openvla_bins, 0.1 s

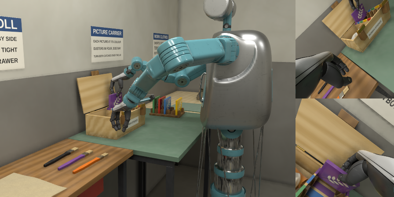R -190 -26 1684, -15 98 10, -89 -18 42, 8, tips 15 35 124, 21 57 125, 4 59 125. L -117 129 1245, -6 97 22, 79 18 -58, 16, tips 15 -31 124, 21 -63 125, 4 -63 126. Base. Camera 465, 1 -98 -18

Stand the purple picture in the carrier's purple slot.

128 139 130 129 128 131 0 128 129 128 128 127 128 128 128 128 128 128 128 128 128 128 44 128 128 128 128 128 128 128 128 128 128 128 128
